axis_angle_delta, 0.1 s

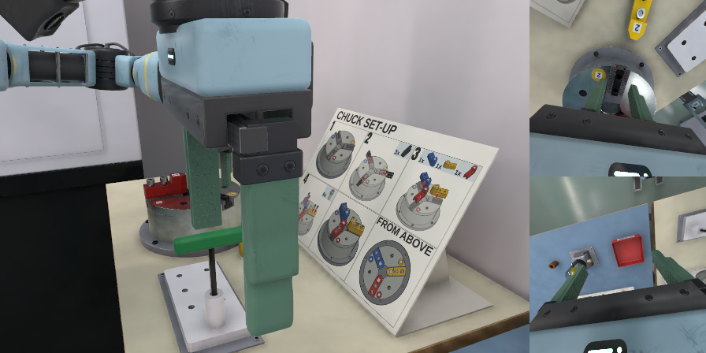R 312 -387 300, 0 0 -100, 0 100 0, 110. L 456 214 130, 0 -1 -100, -86 -51 0, 38. Base. Camera 255 -598 413, 34 89 -31, 93 -36 -2

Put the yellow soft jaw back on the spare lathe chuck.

right position: 0.0 0.0 0.0
left position: 0.8 -2.2 1.2; rotation: 0.72 0.52 -0.46 0.1; gripper: 5.0
base: 0.0 0.0 0.0
